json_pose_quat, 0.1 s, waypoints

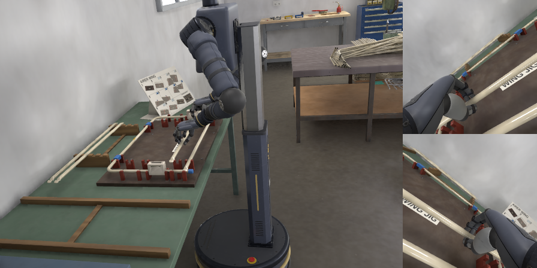R 217 -160 911, 34 1 -94, 94 2 34, 10, tips 15 35 124, 24 60 126, 7 60 125, -10 42 56, -22 41 51. L 209 160 910, 35 1 -94, -94 -1 -35, 9, tips 15 -34 125, 23 -58 126, 6 -58 125, -10 -43 56, -22 -42 51. Base. Camera -301 1628 1562, 25 -89 -37, -97 -23 -11
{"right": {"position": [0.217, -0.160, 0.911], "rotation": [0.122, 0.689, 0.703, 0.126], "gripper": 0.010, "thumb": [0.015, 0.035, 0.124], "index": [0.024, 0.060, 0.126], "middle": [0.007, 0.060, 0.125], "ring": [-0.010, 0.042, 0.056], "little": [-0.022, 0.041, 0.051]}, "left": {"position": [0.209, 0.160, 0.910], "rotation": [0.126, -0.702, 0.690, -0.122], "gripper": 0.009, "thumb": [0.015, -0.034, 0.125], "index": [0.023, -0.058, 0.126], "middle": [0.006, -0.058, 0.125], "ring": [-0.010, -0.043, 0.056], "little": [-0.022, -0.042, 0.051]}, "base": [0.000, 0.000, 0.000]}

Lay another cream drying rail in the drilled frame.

{"right": {"position": [0.217, -0.160, 0.898], "rotation": [0.121, 0.690, 0.703, 0.123], "gripper": 0.000, "thumb": [0.016, 0.047, 0.121], "index": [0.023, 0.054, 0.124], "middle": [0.006, 0.054, 0.122], "little": [-0.021, 0.040, 0.052]}, "left": {"position": [0.209, 0.160, 0.898], "rotation": [0.124, -0.702, 0.691, -0.119], "gripper": 0.000, "thumb": [0.015, -0.045, 0.121], "index": [0.023, -0.052, 0.124], "middle": [0.006, -0.053, 0.123], "ring": [-0.010, -0.042, 0.057], "little": [-0.022, -0.042, 0.050]}, "base": [0.000, 0.000, 0.001]}
